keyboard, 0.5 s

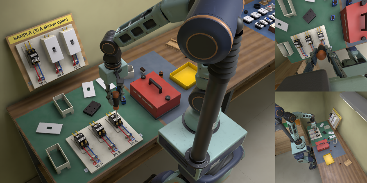R -85 900 848, 0 100 1, 81 -1 59, 32. Base. Camera 1920, 0 71 70, 100 -1 0

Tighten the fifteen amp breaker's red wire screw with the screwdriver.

> a5 w1 e63 x32
